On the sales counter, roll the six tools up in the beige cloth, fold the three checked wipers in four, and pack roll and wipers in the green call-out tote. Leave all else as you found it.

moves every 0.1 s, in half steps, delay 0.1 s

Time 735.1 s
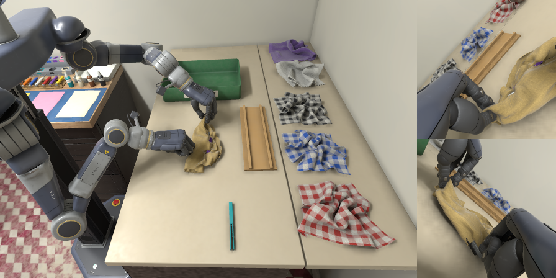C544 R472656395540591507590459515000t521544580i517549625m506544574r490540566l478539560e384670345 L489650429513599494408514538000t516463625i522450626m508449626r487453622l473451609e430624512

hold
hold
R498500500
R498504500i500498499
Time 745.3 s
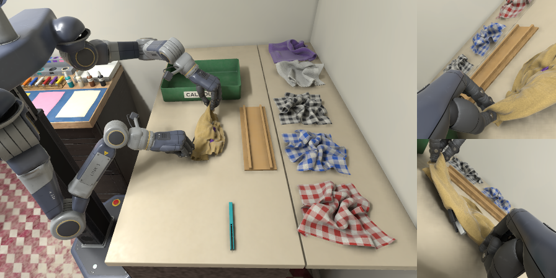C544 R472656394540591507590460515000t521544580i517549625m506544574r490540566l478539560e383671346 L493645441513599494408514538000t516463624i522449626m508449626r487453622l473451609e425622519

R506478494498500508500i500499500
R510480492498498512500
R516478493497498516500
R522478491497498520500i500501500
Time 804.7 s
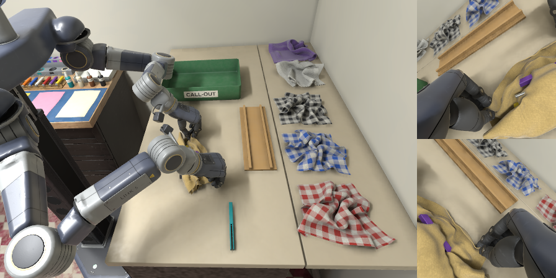C544 R490657370494599515592500540000t515546624i522552626m505544623r487547622l472549609e411620301 L474657414497600500401497487000t514459624i521450625m505452626r488453621l472451609e444625487

hold
R500500504
hold
hold
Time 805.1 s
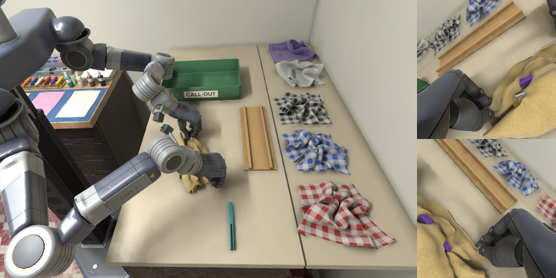C544 R491657370494599515592500540000t515546624i522552626m505545623r487547622l472549609e412620301 L474657414497600500401497487000t514458624i521450626m505452626r488453621l472451609e444625487

R498500502
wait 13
R498496502 L498498502
R498494502 L498496502
R498492500 L498492502
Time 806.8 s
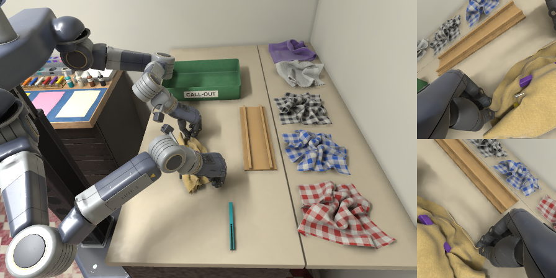C544 R491657370494599515592500540000t515546624i522552626m505545623r487547622l472549609e412620301 L474657414497600500401497487000t514458624i521450626m505452626r488453621l472451609e444625487

R496488500 L498488502
R496484500 L498486502
R494482498 L498484502500504498500
R492482498498502498500 L498482504500508498500
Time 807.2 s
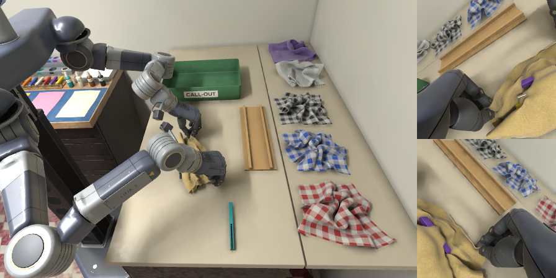C544 R490654370494599515592500540000t515546624i522552626m505545623r487547622l472549609e412619301 L474655414497600500401497487000t514458624i521450626m505452626r488453621l472451609e445624487

R490482500496504496500 L498482506500510498500
R488482500496504496500 L498482508498512496500
R486480499496504496500 L498480508498516494500e495490524
R484480497496504494500 L498480508500518494500e497484526
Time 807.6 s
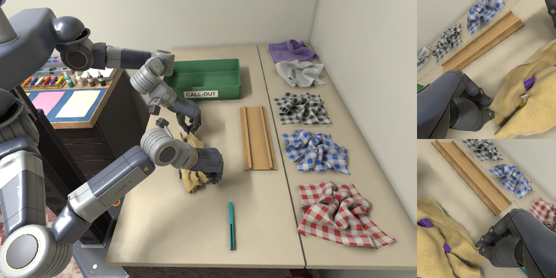C544 R488650369497599512593498537000t515546624i522552626m505545623r487547622l472549609e411617299 L474650415500600499400500496000t514458624i521450626m505452626r488453621l472451609e444622490

R484482497496504494500 L500482508500518494500
R486486497496504496500 L498484508500516494500
R488488500496504498500i496476488 L498486506500512496500
R492490500 L498490506498508498500
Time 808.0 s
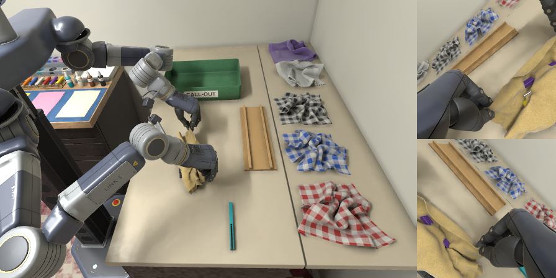C544 R486647368501600510594496535000t515546624i522552626m505545623r487547622l472549609e409616298 L475647417504600500400504508000t514458624i521450626m505452626r488453621l472451609e444621494

R494492500498502498500 L498494504498506498500
hold
hold
hold
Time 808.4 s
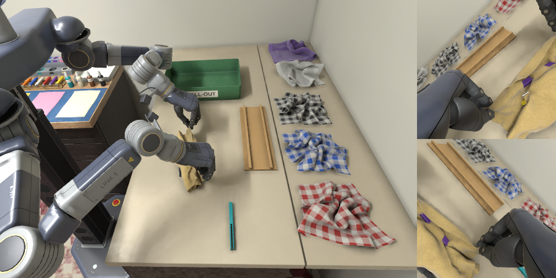C544 R485646368502600508594495533000t515547623i522552626m505545623r487547622l472549609e409615297 L475646417505600499401505513000t514458624i521450626m505451626r488453621l472451609e443621496

hold
hold
hold
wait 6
R498496502 L498496502
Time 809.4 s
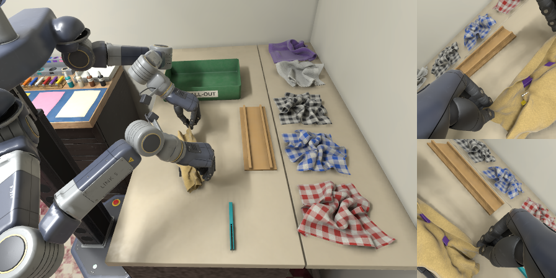C544 R485646368502600508594495533000t515547623i522552626m505545623r487547622l472549609e409615297 L475646417505600499401505513000t514458624i521450626m505451626r488453621l472451609e443621496

R496494502500502498500 L498494502500500498500
R492490500500502496500 L498490502500502498500
R490486500498502496500 L498486502500504496500
R490482500498504496500e498488496 L498482504
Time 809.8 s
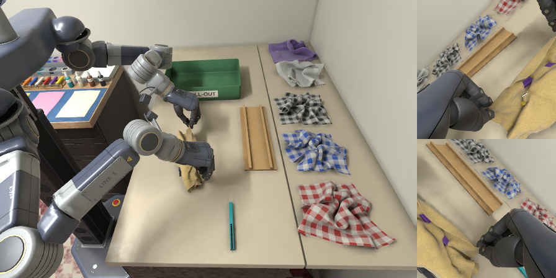C544 R484644368504600508594494532000t515546623i522552626m505545623r487547622l472549609e408615297 L475644417506600499401506514000t514458624i521450626m505451626r488453621l472451609e443620496

R490480500498504494500e494488494 L500480504498502496500
R488480500498504494500e494490494 L500480504498504494500
R488478500500504494500 L498480504498506494500
R488478500500504494500 L498478504500504494500
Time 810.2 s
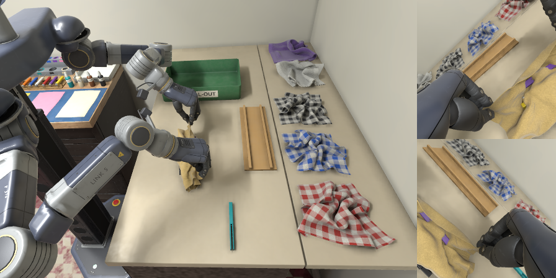C544 R482640367508599507595490529000t515547623i522552626m505545623r487547622l472549609e406613295 L475640418510599498402510516000t514458624i521450626m505451626r488453621l472451609e443618498

R488478498498504494500 L498478504500504494500
R488480498498504494500 L498480502498504494500
R488480500500504494500 L498480504498504496500
R488480500500504496500 L498478504500504496500
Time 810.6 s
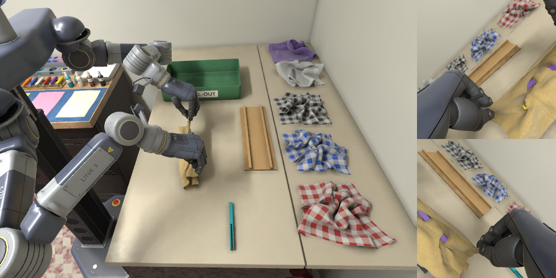C544 R480636367513599507595486527000t515547623i522552626m505545623r487547622l472549609e405612294 L475636418514599497403514519000t514458624i521450626m505451626r488453621l472451609e443617499

R488480500498504496500 L498478504500504494500
R488480500498504494500 L498478502498504494500e500486508
R488480500498504494500 L498480504498504494500
R488480500498504496500 L498482504498504496500
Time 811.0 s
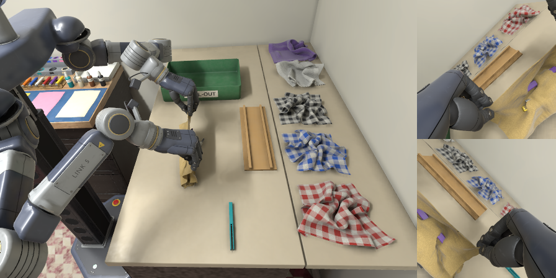C544 R479632366517598506595482524000t515547623i522552626m505545623r487547622l472549609e404610294 L475632418517598496404518522000t513458624i521450626m505451626r488453621l472451609e443615500

R492484498500504496500 L498486504
R494490500500502496500 L500490504500502498500
R496492500 L500492502
L498494502500500498500
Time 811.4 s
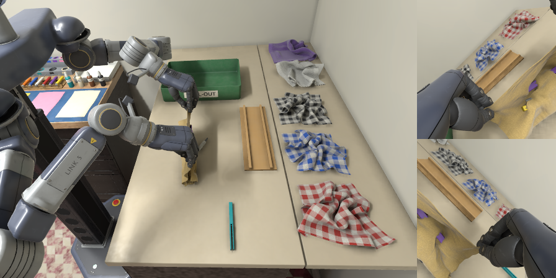C544 R477629366520598505595479522000t515547623i523552626m505545623r487547622l472549609e403609293 L475629419519598495405520524000t513458624i521450626m505451626r488453621l472451609e442614501

hold
hold
hold
hold
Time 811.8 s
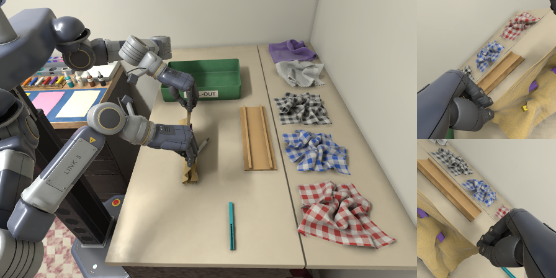C544 R477628366520598505595479522000t515547623i523552626m505545623r487547622l472549609e403609293 L476628419520598495405521524000t513458624i521450626m505451626r488453621l472451609e443613501

hold
R496496500
R496494500500502498500 L496496502
R494492500 L496492502498500498500
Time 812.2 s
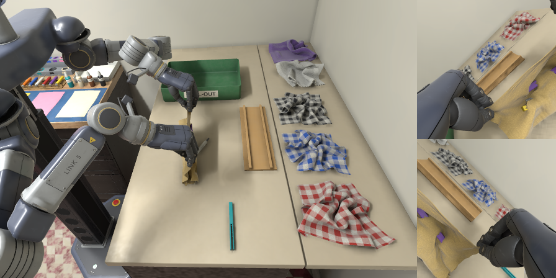C544 R477628366520598505595479522000t515547623i523552626m505545623r487547622l472549609e403609293 L476628419520598495405521524000t513458624i521450626m505451626r488453621l472451609e443613501

R492490502e498490496 L496488502
R492486502500500498500 L496486504
R492484502500500496500 L496486504500502498500
R490484502 L494484502498502496500
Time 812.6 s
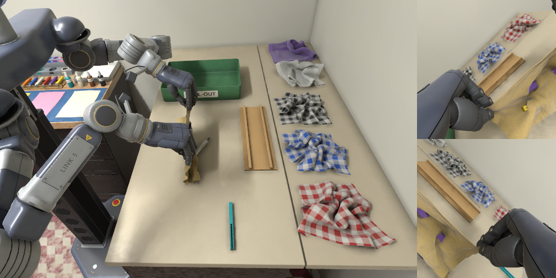C544 R476626366522598505595478521000t515547623i523552626m505545623r487547622l472549609e403607293 L475626419521598495405522524000t513458624i521450626m505451626r488453621l472451609e443613501

R490486502 L492484502
R488488502 L490488504
R484490501 L488490504
R482492503 L484492501
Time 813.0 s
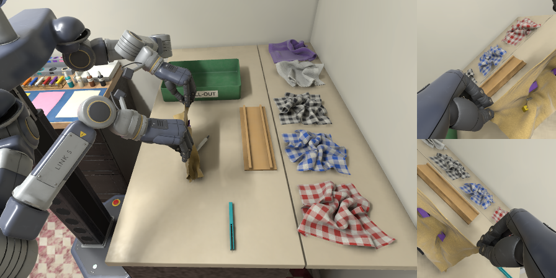C544 R474623366523597505595477521000t515547623i523552626m505545623r487547622l472549609e402606292 L474623419523597494406523525000t513458624i521450626m505451626r488453621l472451609e443611501

R480496501500502502500 L480496501500500502500
R478498501 L480498503502500504500
R478498503498500502500 L480498503
R478498501498500504500 L478498501502500502500
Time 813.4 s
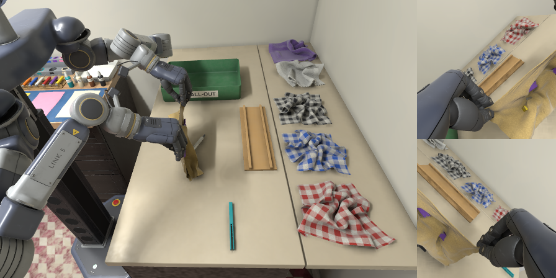C544 R470622367522597505595478520000t515547623i523552626m505545623r487547622l472549609e401606292 L470622419521598494406522525000t513458624i521450626m505451626r488453621l472451609e444611500

R478498501 L478498501500500504500e502492498
R478498501500500504500 L480498503500500504500e500484504
R478498503 L480498503e500480506
R480498503498500502500 L482498503502500502500e502482504
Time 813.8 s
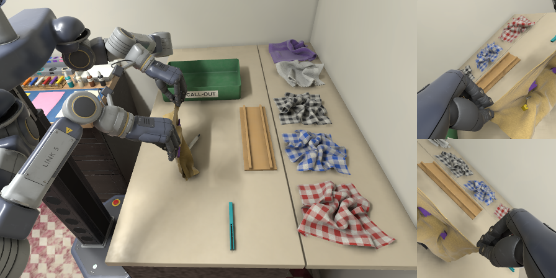C544 R466622367519598504596480521000t515547623i523552626m505545623r487547622l472549609e400605291 L466622419519598495405519525000t513458624i521450626m505451626r488453621l472451609e444609500

R482498501498500502500 L486498503e500480506
R488498502500500502500 L490498502500500502500e498478506
R492498502 L492498502e498482510
Le498488506
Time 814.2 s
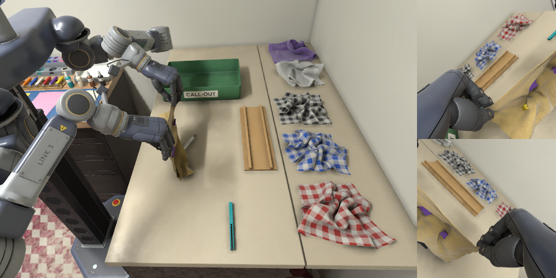C544 R462622367518598504596482521000t515547623i523552626m505545623r487547622l472549609e399604291 L463622420517598496405518525000t513458624i521450626m505450626r488453621l472451609e444603501

hold
hold
hold
hold
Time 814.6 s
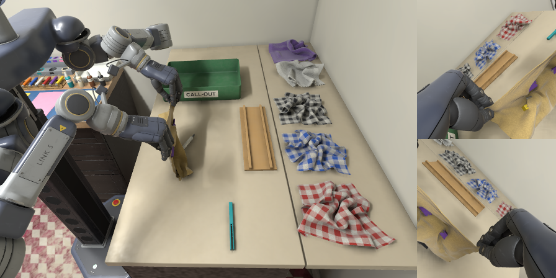C544 R462622367517598504596482521000t515547623i523552626m505545623r487547622l472549609e399604291 L463622420517598496405518525000t513458624i521450626m505450626r488453621l472451609e444602501

hold
hold
hold
hold
R500498500 L500500502
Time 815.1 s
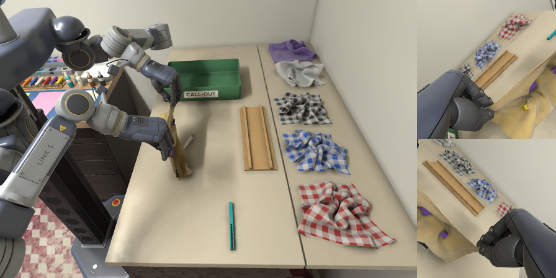C544 R462622367517598504596482521000t515547623i523552626m505545623r487547622l472549609e399604291 L463622420517598496405518525000t513458624i521450626m505450626r488453621l472451609e444602501

R504500500 L504500500
R510502500 L510500500
R514502501 L514502501
R518502501 L518502503
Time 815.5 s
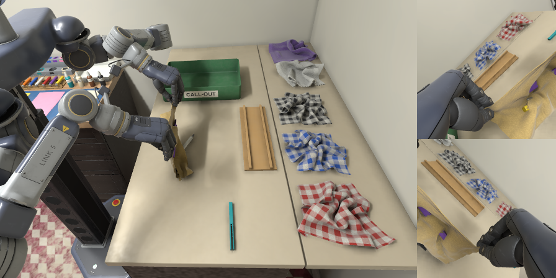C544 R464623367517598504596482521000t515547623i523552626m505545623r487547622l472549609e400604291 L465623419517598496405518525000t513458624i521450626m505450626r488453621l472451609e444603501

R522502501500500498500e506498500 L522502501498500498500
R524502501 L524502501
R522502499500500498500 L522502501
R522502499 L522502501500500498500
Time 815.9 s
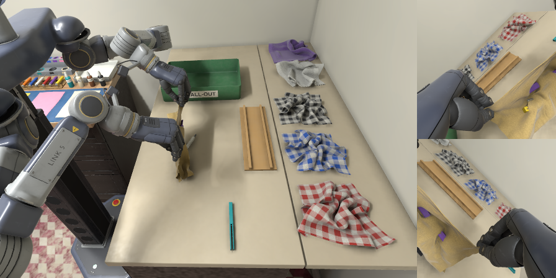C544 R469623367518598504596482521000t515547623i523552626m505545623r487547622l472549609e402604292 L470623419518598495405518525000t513458624i521450626m505450626r488453621l472451609e443604502

R522502501500500498500 L522502499
R522502501 L522504499
R522504501500500498500 L520504501498500498500
R518506501 L516506501
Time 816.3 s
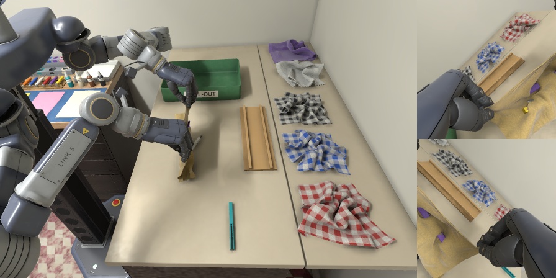C544 R475624367519598504596481521000t515547623i523552626m505545623r487547622l472549609e404605293 L476624419518598495405519525000t513458624i521450626m505450626r488453621l472451609e443605502

R510510500 L512510500
R504514500 L506514500
R500518502500500500500 L500518502500500500500
R494522502 L496520502e496504504
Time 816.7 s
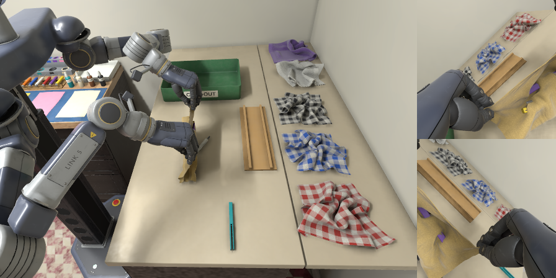C544 R477627367519598504596481521000t515547623i523552626m505545623r487547622l472549609e405607294 L478627419519598495405520524000t513458624i521450626m505451626r488453621l472451609e443608503

R492522502500500502500 L492522500500500502500
R492524502 L492522502
R492524502500500502500e494510500 L492524502500500502500
R490522502e492506498 L490522502502500502500
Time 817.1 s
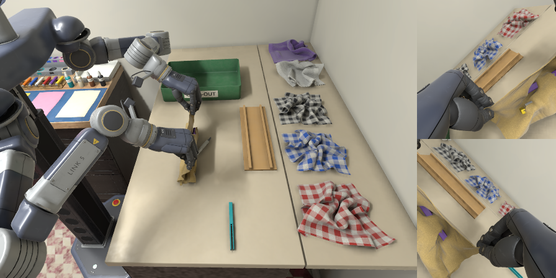C544 R476633367518598504596482521000t515547623i523552626m505545623r487547622l472549609e404610294 L477632419518598495405519524000t513458624i521450626m505450626r488453621l472451609e442610504

R486520501500500502500 L486520501
R484518501 L484518501500502502500
R482516501498500502500 L482516501
R478514501 L480516501500502502500
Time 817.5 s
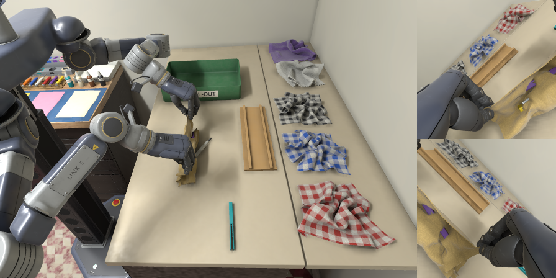C544 R474637367516599504596483521000t515547623i523552626m505545623r487547622l472549609e402612293 L475637419516599495405517525000t513458624i521450626m505450626r488453621l472451609e441612504

R478514501500500502500 L478516503
R478514501 L478514503502500502500
R478514501500500502500 L480514501502502502500
R478516503 L478516501
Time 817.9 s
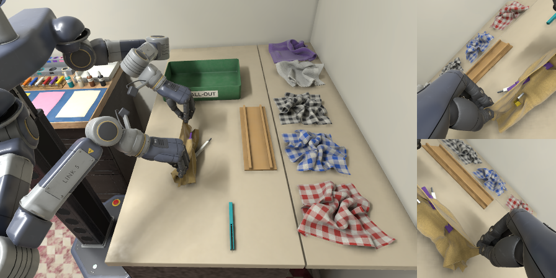C544 R469641367515599504596485521000t515547623i523552626m505545623r487547622l472549609e399614293 L470641419515599496405515526000t513458624i521450626m505450626r488453621l472451609e440615505

R478516503 L478516503500502502500
R478514501498500502500 L478514503e496502504
R480514501 L478514501500502502500
R480514501500500502500 L480514501502502502500
